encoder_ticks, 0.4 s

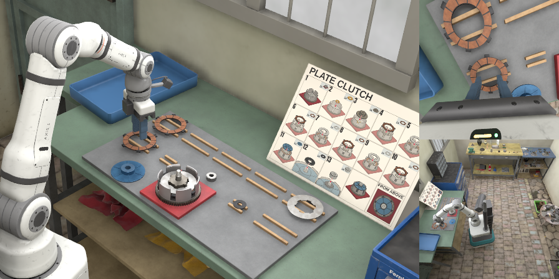R joints 1 19 109 0 51 29, 542 -10 55, 0 -1 -100, -50 -87 0, 35. Torso joints 345. Base. Camera -766 -903 1176, 72 37 -59, 48 -87 5
2060,2269,3289,2043,2632,2381,35,345,0,0,2048

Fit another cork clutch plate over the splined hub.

2061,2271,3294,2043,2623,2376,35,345,0,0,2048
